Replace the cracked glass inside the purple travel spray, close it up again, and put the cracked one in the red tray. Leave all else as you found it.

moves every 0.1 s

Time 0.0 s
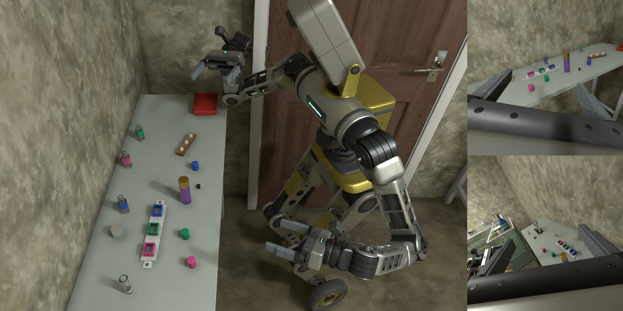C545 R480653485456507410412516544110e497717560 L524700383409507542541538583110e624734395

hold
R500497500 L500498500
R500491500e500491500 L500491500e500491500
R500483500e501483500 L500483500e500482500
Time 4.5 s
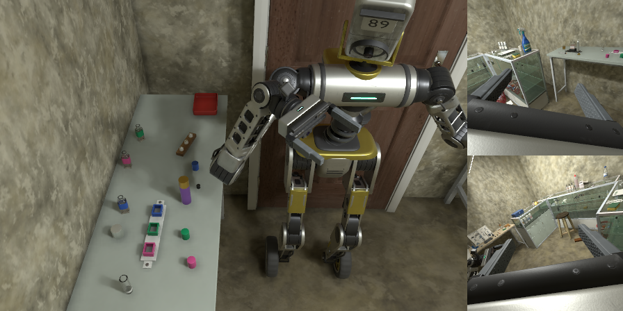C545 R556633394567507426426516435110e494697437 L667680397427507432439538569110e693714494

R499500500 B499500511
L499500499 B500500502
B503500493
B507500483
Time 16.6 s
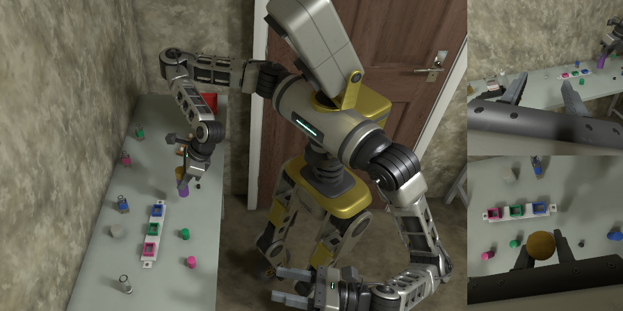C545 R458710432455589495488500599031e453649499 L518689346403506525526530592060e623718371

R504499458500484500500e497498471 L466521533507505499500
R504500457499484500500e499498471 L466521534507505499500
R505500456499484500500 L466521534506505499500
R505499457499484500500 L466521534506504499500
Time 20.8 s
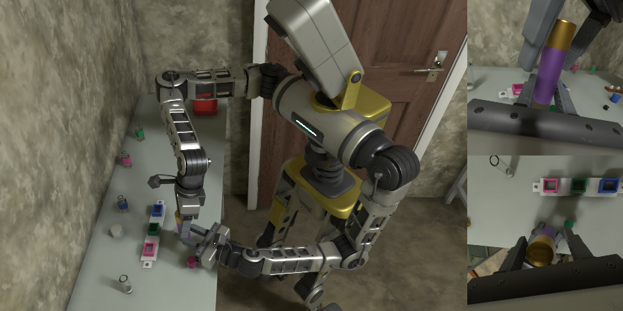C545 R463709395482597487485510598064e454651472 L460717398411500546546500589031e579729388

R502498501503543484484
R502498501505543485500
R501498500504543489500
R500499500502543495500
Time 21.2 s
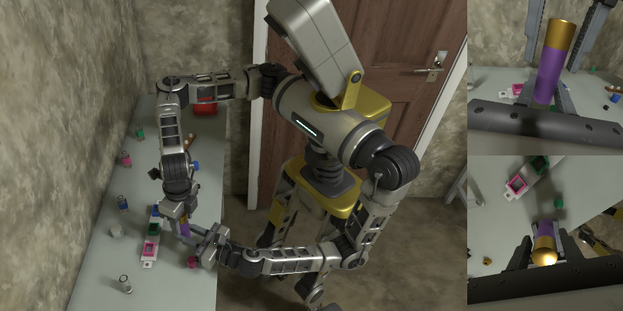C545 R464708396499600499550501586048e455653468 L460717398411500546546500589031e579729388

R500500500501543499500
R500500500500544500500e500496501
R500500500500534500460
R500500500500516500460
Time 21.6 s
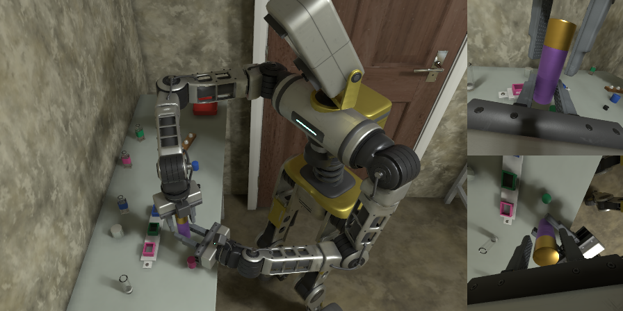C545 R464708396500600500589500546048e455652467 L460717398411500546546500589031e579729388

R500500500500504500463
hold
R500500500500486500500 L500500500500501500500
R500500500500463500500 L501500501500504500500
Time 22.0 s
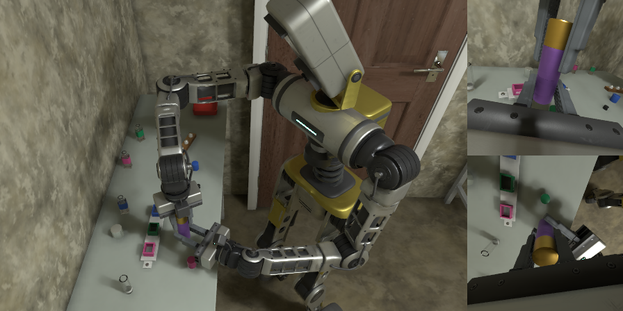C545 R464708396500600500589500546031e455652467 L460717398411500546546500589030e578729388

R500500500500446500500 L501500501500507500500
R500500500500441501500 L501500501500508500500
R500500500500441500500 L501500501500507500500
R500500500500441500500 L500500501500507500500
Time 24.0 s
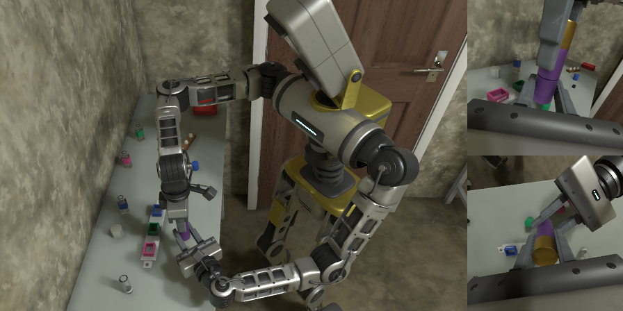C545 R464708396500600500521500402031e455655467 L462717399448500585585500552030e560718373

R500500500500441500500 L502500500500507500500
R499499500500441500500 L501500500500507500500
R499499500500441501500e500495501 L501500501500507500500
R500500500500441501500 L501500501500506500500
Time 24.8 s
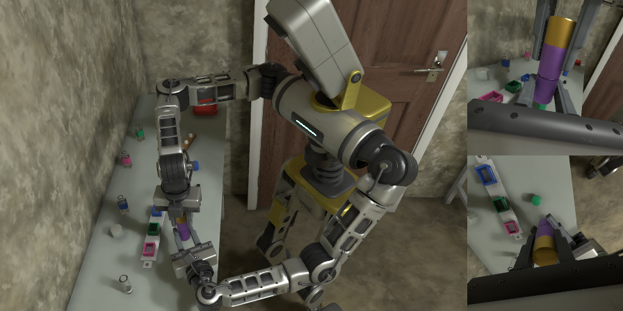C545 R464708396500600500600500495031e455654467 L463717400461500592592500539030e553714370

hold
hold
R500500500500500501512
hold
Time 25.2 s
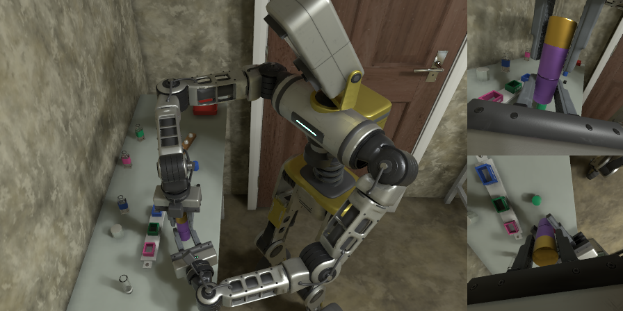C545 R464708396500600500600500495044e455654467 L463717400461500592592500539030e553714370

hold
hold
R500500500500514500500 L500500500500499500500
R500500500500537499500 L500500500500496500500
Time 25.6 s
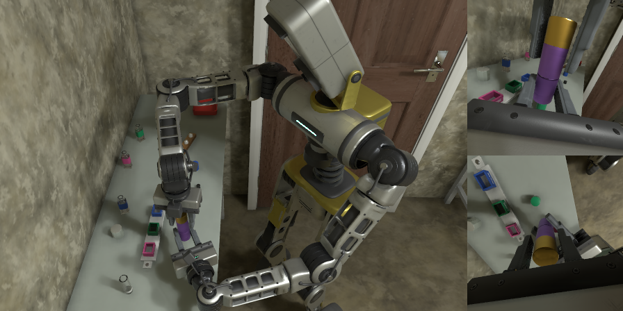C545 R464708396500600500598500479043e455654467 L463717400460500592592500540030e553714370

R500500500500553499500 L499500500500493500500
R500500500500558500500 L499500500500493500500
R500500500500559500500 L499500499500493500500
R500500500500559500500 L499500499500493500500
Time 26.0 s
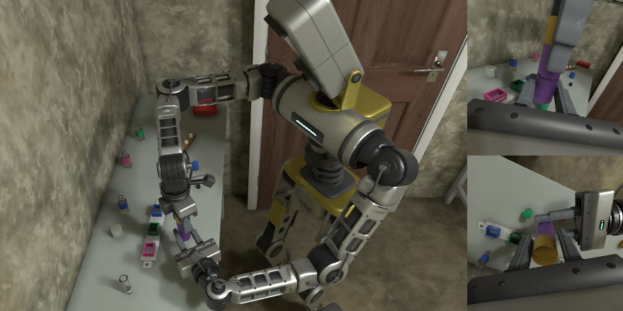C545 R464708396500600500546500411043e455654467 L462717399450500587587500550030e558718371

R500500500500559500500 L499499499500493500500
R500500500500559500500 L499500499500493500500
R500500500500559500500 L499500500500493500500
R501500500500559500500 L499500500500493500500
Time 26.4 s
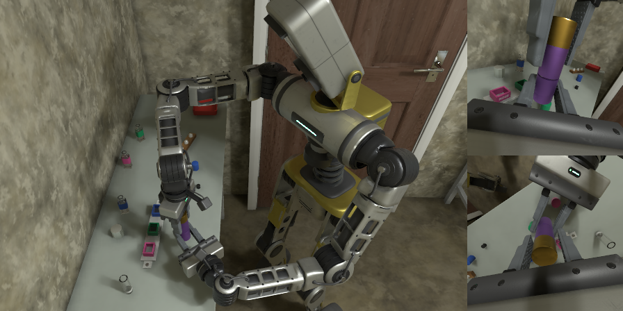C545 R464708396500600500459500409043e455655467 L462717399441500581581500559030e563721373

R501500500500559500500e500497501 L499500500500493500500
R500500500500558500500 L499500499500493500500e509507509
R500500500500558500500 L499500499501493500500
R500500500500559500500 L499499500501493500500
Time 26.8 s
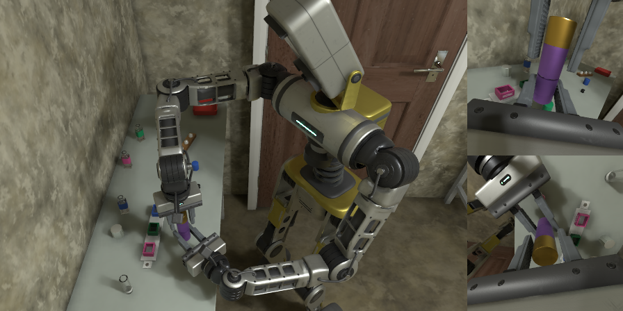C545 R464708396500600501403500474043e455654467 L461717399433500574574499567030e567724376

R500500500500559500500 L499499500500493500500
R500500500500559500500e500496501 L500500500500493500500
R500500500500559500500 L499500499500493500500
R500500500500559500500 L499500499500493501500
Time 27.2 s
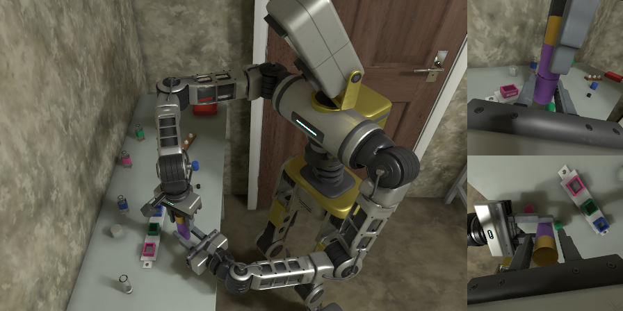C545 R464708396500600500420500560043e455653467 L461717399425500566566500575030e571725379

R500500500500559500500 L499500499500493501500
R500500500500559500500 L499499499500493500500
R500500500500559501500 L500500499500493500500
R500500500500559500500 L500500499500493500500
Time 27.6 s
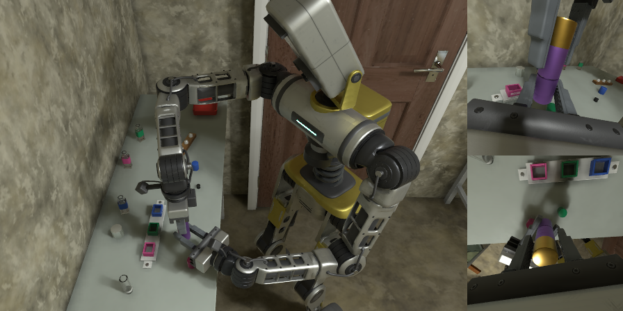C545 R464708396500600500497500600043e455653467 L461717398418500558558500582030e575727382

R500500500500558500500 L499500500500493500500
R500500500500559500500 L499500500500494500500
R500500500500559500500 L500500499500494500500
R500500500500559500500e500496501 L500500499500493500500
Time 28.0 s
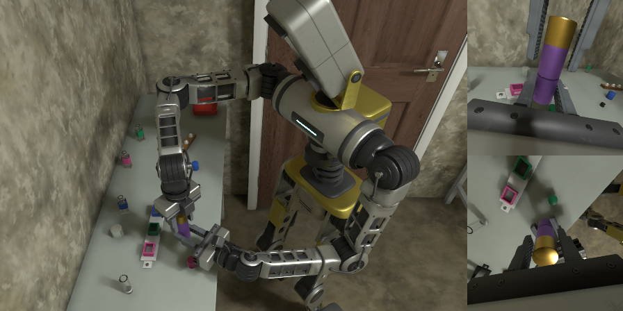C545 R464708395500600500576500565043e455653467 L460717398413500549549500587030e578728385

R500500500500545500460 L500500500500494500500
R500500500500521500460
R500500500500506500464
R499500500500501500500 L500499500
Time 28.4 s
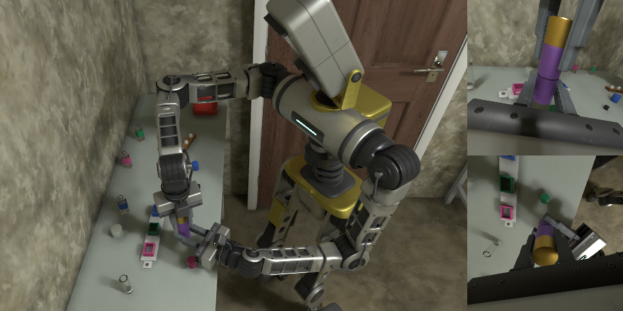C545 R464708396500600500592500539031e455651467 L460717398411500546546500589030e579729387

R499500500500486500500 L500499501500502500500
R500500500500462500500 L501500501500505500500
R500500500500446500500 L501500501500507500500
R500500499500442501500 L501500501500507500500
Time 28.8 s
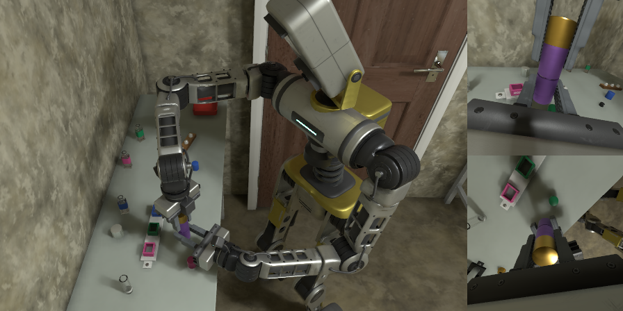C545 R464708396500600500554500584031e455652467 L460717398415500552552499585030e577728385

R500500500500442500500 L501500501500507500500
R500500500500441500500 L501500501500507500500
R499500500499441500500 L501500501499507500500
R499500500500441500500 L501500501499507500500
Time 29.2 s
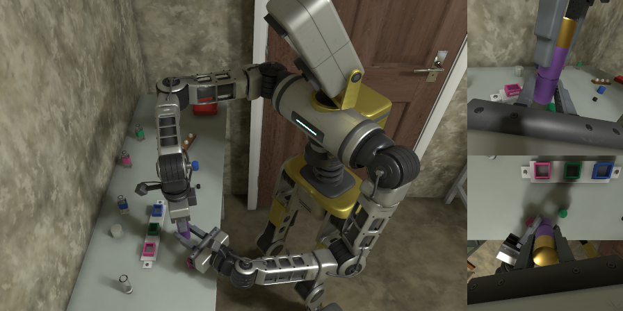C545 R464708396501600500468501595031e455653467 L461717398421500561561500579030e574727381

R499500500500441501500 L501499501500507500500
R500500500500441501500 L501499501500507500500
R500500500500441500500 L501500501500507500500
R499500500500441500500 L501500500499507500500
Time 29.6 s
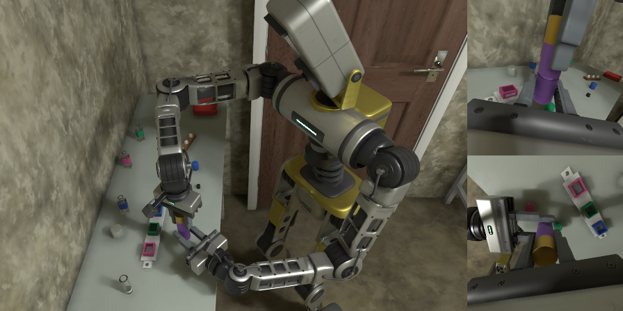C545 R464707396501600500406501534031e455654467 L461717399428500569569499572030e571725378

R499500500500441501500 L501500500499507500500
R499500500500441501500 L501500501500507500500
R500500501501441501500 L501500501500507500500
R500500500500441501500 L501500501500507500500
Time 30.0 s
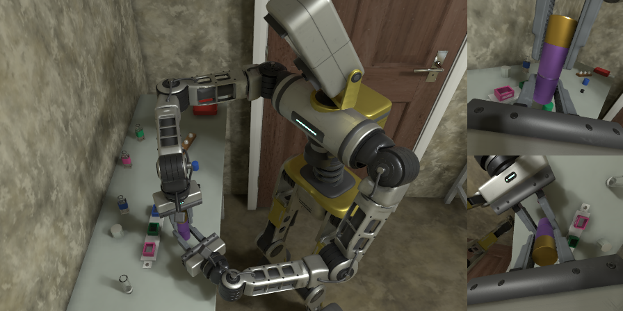C545 R464707396500600500415500448031e455654467 L461717399436499576576500564030e567723376

R499500500500441500500 L501500500500507500500
R499500500500442500500 L501500501500507499500
R499500500500442501500 L502500501500507499500
R500500500500441501500 L502500501500507500500
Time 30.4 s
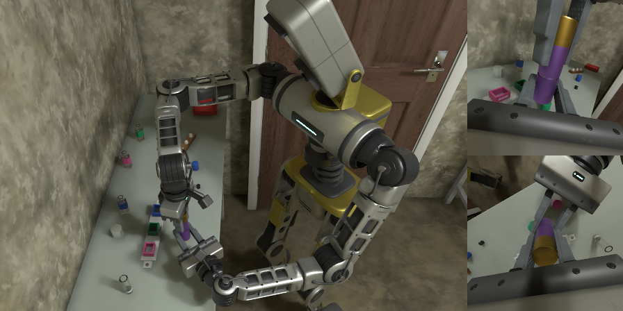C545 R464707396501600500487500401031e455655467 L462717399444500583583500556030e563720373

R499499500500441501500 L501499500500507500500
R499500500500441501500 L501500500500507500500
R499500500500441501500 L501500500500507500500
R499500500500441501500 L502500500500507500500
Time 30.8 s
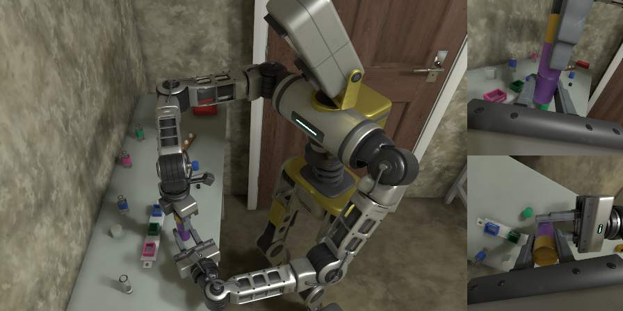C545 R464707396500600500561500421031e455655467 L462717400452500588588500548030e558717371

R500500500500441500500 L502500500500507499500
R499500500500441500500 L502500500500507499500
R499500500500454501500 L501499500500505500500
R499500500500478501500
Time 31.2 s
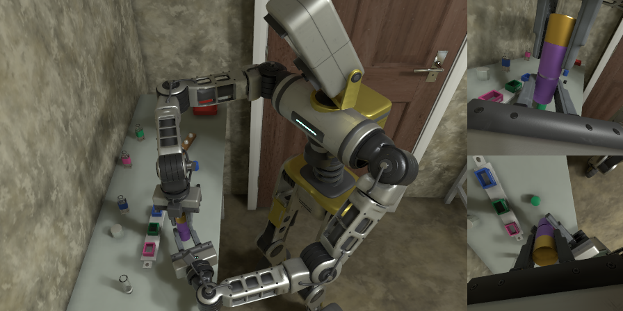C545 R464707395500600500600500494031e455655467 L462717400461500592592500539030e553713370

hold
hold
R500500500500501501512
hold
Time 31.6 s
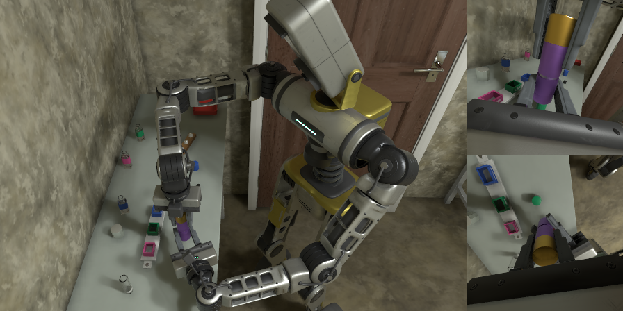C545 R464707396500600500600500495031e455655467 L463717400461500592592500539030e553713370

hold
R500500500
R500500500500504500500
R500500500500525500500 L499500500500497500500
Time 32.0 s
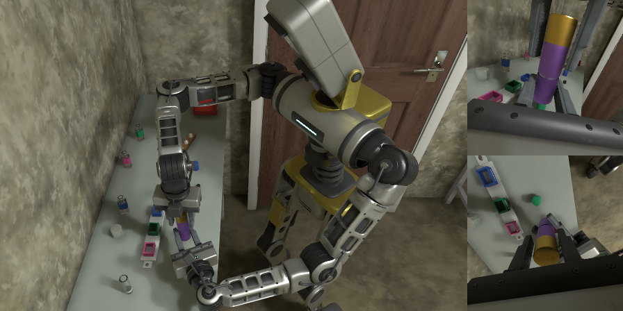C545 R464707396500600500599500487043e455655467 L463717400461500592592500539030e553713370

R500500500500547500500 L499500500500494500500
R501500500500556500500 L499500499500493500500
R501500500500558500500 L499500499500493500500
R500500500500559500500e500494501 L499500500500493500500e507506502
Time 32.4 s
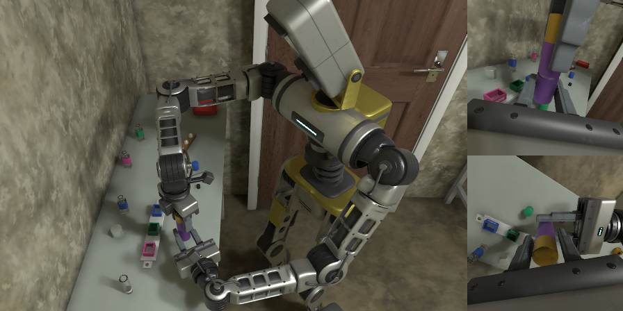C545 R464707396500600500556501417043e455655467 L462717399451500587587500549030e558716371

R500500500500559500500 L499500500500493500500e511510506
R500500500500559500500 L499500500500493500500
R500500500500559500500 L499500500500493500500
R500499500499559500500 L500500499500493500500
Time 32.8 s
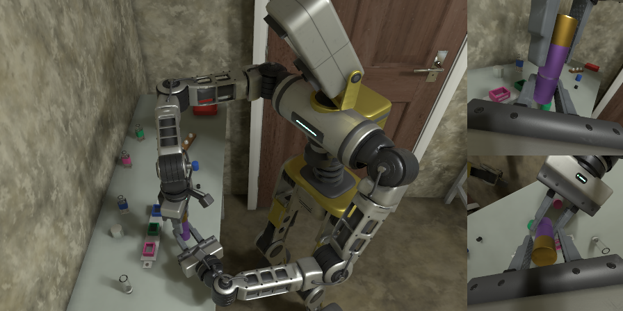C545 R464707395500600500470500405043e455654467 L462717399442500582582500558030e562720373

R500500500500559500500 L500500499501493500500
R500501500500559500500 L499500499500493500500
R500501500500559500500e500496501 L499500500500493500500
R500500501500559500500 L499499500500493500500
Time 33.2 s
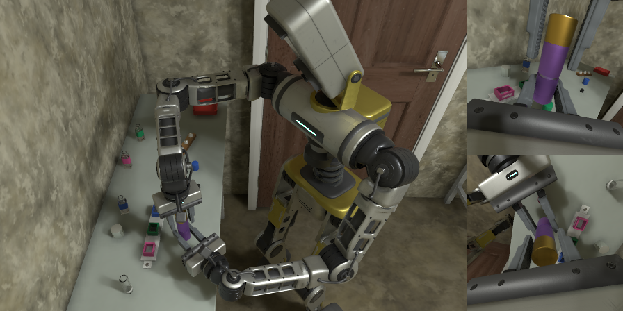C545 R464707396500600500411500454043e455654467 L461717399435500576576500565030e567723375

R500499500500559500500 L499499499500493500500
R500500500500558500500 L499500499500493500500
R500500500500558500500 L500500499500493501500
R500500500500559500500 L500500500500493500500
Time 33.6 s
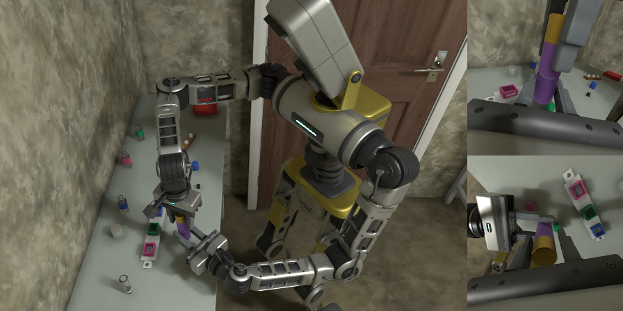C545 R464707396500600500413500550043e455653467 L461717399426500567567500574030e571725378

R500500500500559500500 L499500499500493500500
R500500500500559500500 L499500499500494500500
R500500500500559500500 L499499499500494500500
R500500500500559500500 L499500500500493500500
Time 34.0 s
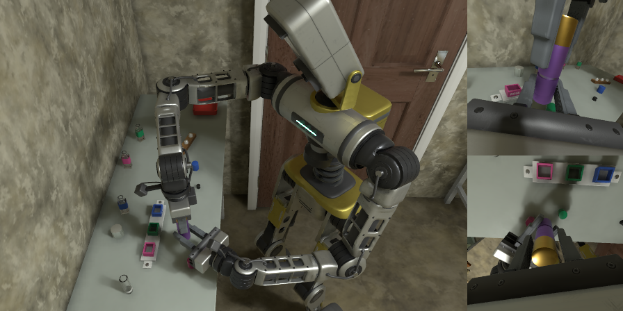C545 R464707396500600500485500599043e455653468 L461717398419500559559500581030e574727380

R500499500500559500500 L500500500500493500500
R500499500500559500500e501494498 L500500500500493500500
R500500500500559500500 L499500499500493500500e506503509
R500500500500559500500 L499500499500493500500
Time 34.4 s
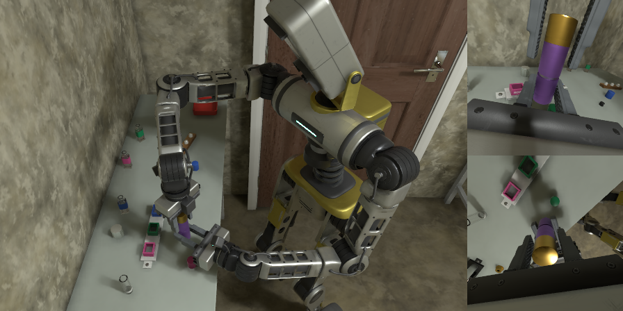C545 R464707395500600499568501573043e455651468 L460717398413501550550500587030e578729383

R500500500500555500460 L500499499500494501500
R500501500500534499460 L500501500500496500500
R500500500500511500468
R500500500500502500500
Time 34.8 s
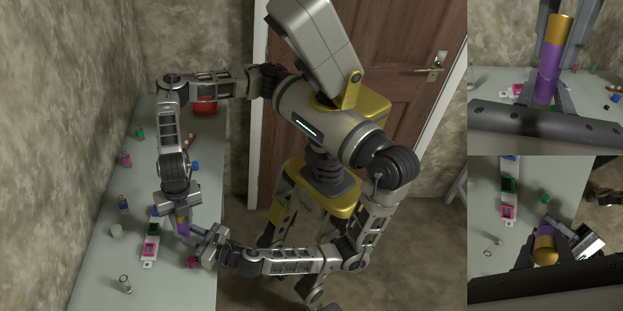C545 R464707396500600500592500539031e456650467 L460717398411500546546500589030e579729386

R500500500500496500500
R500500499500475500500 L500500501500503500500
R500500499500452500500 L501500501500506500500
R500500499499443500500 L501500501500507500500
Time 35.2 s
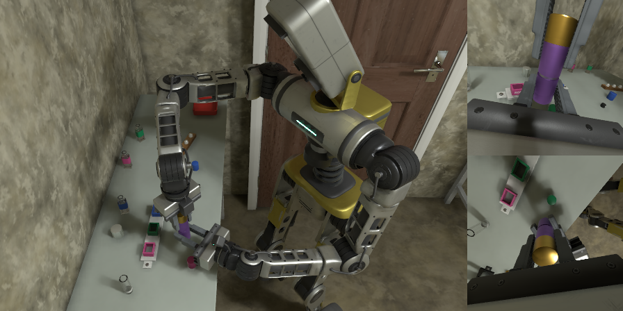C545 R464707396500600500571500570031e456651467 L460717398413500549549500587030e578728384

R500500500499442500500 L501499501500507500500
R500500500500441500500 L501499501500507500500
R500500500500441501500 L501500501500507500500
R500500500500441501500 L500500501500507500500
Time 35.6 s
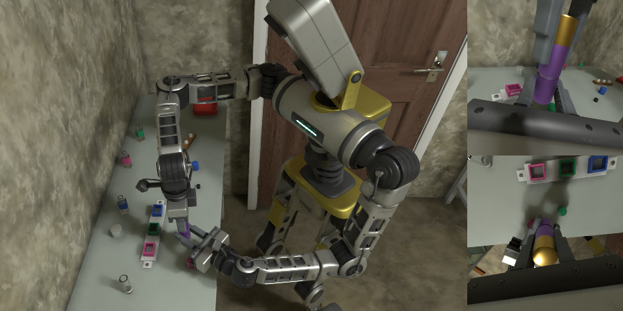C545 R464707396500600500479500598031e455652467 L461717398420500559559500580030e575727381

R499500500500441500500 L500500501500507500500
R500500500500441500500 L501500501500507500500
R500500500500441500500 L501500500500507500500
R500500500500441500500 L501500500500507500500
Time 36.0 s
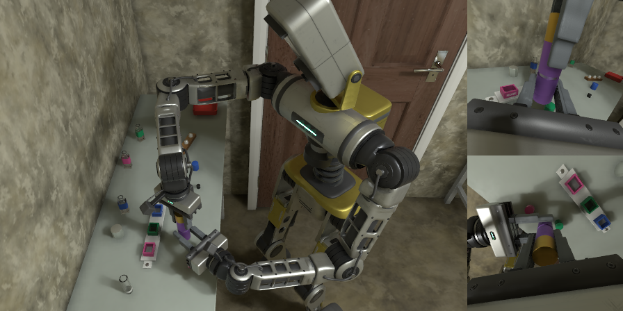C545 R464707395500600500411500545031e455653467 L461717399427500568568500573030e572725378

R499500500500441500500 L501500500500507500500
R499500501500441500500 L501500501500507500500
R500500501500441501500 L501500501499507500500
R500500501500441501500 L501499501500507500500
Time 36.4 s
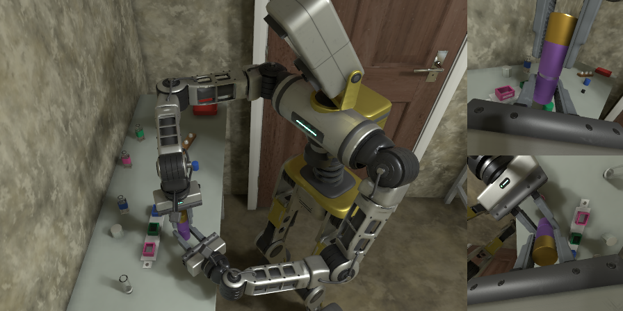C545 R464707396500600500405500468031e455654467 L461717399433500575575500567030e568723375

R499500500500441500500 L501500500500507500500
R499500500500442500500 L501500500500507499500
R499500500500442501500 L502500500500507500500
R500499500500441501500 L502499501500507500500
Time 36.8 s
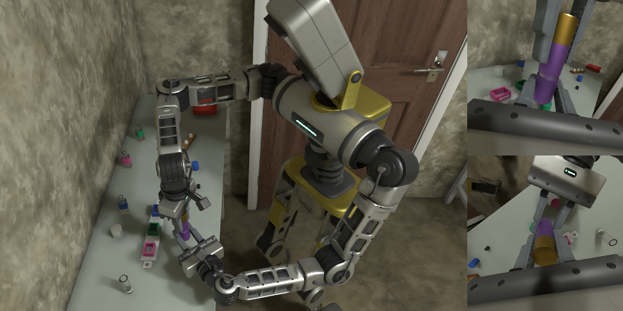C545 R464707396501600500476500403031e455655467 L462717399443500582582500557030e563721373

R499499500500441501500 L501499501500507500500
R499499500500441501500 L501500500500507500500
R499499500500441501500 L501500500500507500500
R499498500500441501500e500496500 L502500500500507500500
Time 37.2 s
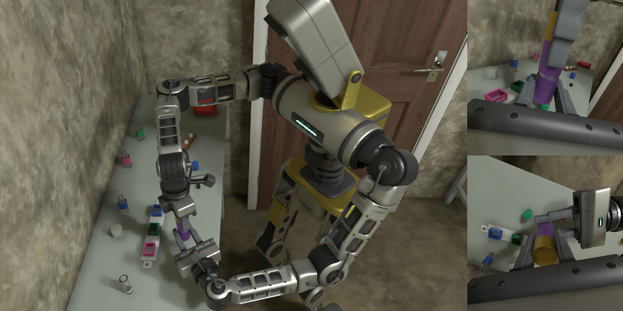C545 R464706396500600500561500421031e455655467 L462717399452500588588500548030e558717371

R500498500500441501500 L502500501500507499500
R499498500500441500500 L502501500500507499500
R499498500500445500500 L501501500500506500500
R500499500500466501500 L500500500500504500500
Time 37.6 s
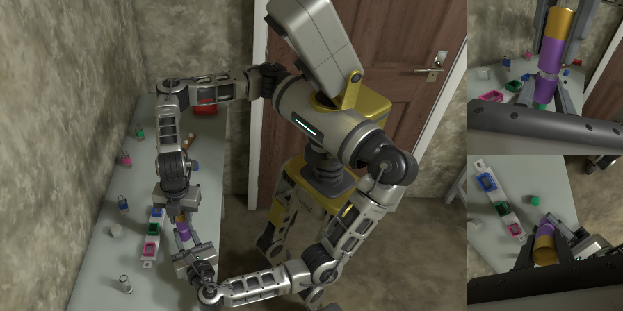C545 R464706396500600500600500491031e455654467 L463717400461500592592500539030e554714369

R501500500500488500500
hold
hold
R500487500
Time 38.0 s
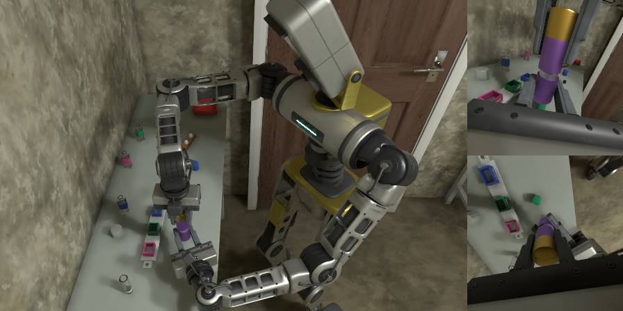C545 R464705396500600500600500495031e455654467 L463717400461500592592499539030e553713369

R500475500
R501474500
R501480500
R500489500
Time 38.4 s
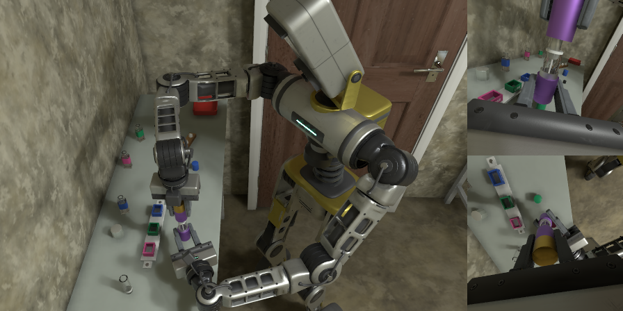C545 R464695396500600500600500495031e456649467 L463717400461500592592499539030e553713369

R499496500
hold
R500500500
R500499500500502500500
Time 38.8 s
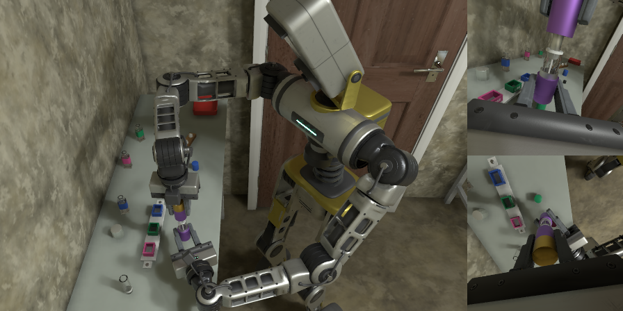C545 R464695396500600500600500495031e456649467 L463717400461500592592499539030e553713369

R500492501500513500500
R501485503500527500500
R501485509500540500500
R502490515500548500500
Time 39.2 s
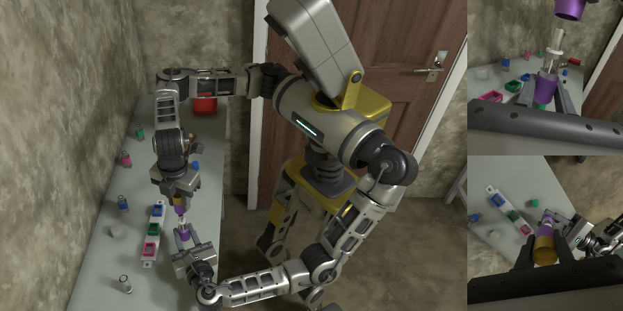C545 R464689398500600500586500450031e456646468 L463717400461500592592499539030e553713369

R503501523500552500500e495496522
R503510528500554500500e494500528
R503517529500554500500e495503528
R503521528500554500500
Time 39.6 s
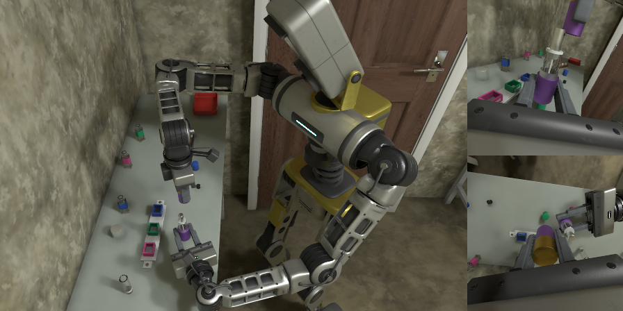C545 R466695410499600500523500403031e453646479 L463717400461500592592499539030e553713369

R503522524500554499500
R503524522500554499500
R502525519500554500500
R502527517500553500500
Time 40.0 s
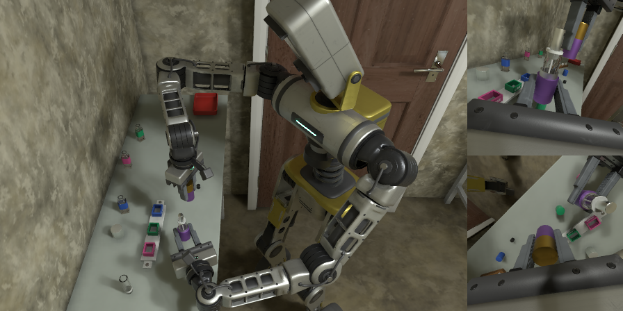C545 R467705420500600500444500417031e452650489 L463717400461500592592499539030e553714369

R502529514500553500500
R501531511500554500500e500511508
R501532508500554500500e500511505
R501533506500553500500e500513505
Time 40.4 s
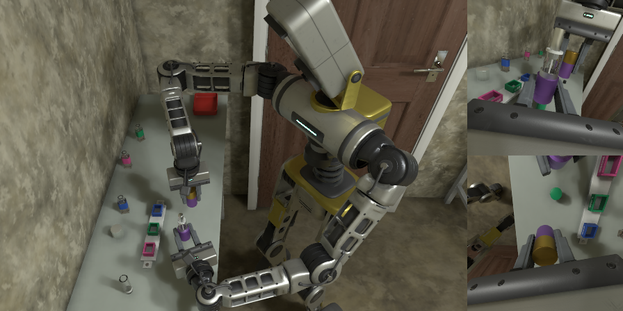C545 R467720424500600500401500483031e452656494 L463717400461500592592499539030e553713369

R500534504500548500500
R500534502500539500500
R500532500500523500500
R500528500
